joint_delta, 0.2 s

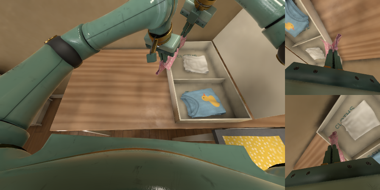R joints 99 29 -72 75 115 -112 -67, 644 -170 184, 21 10 -97, -52 -83 -20, 3. L joints 87 7 -68 98 103 -115 89, 498 -71 161, 24 -28 -93, 55 83 -11, 3. Torso joints 247. Base. Head 3 64. Camera 168 3 460, 44 3 -90, 6 -100 0

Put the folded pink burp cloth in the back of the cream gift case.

R485492529464468517385497 L508459485464456519567497 B500500500
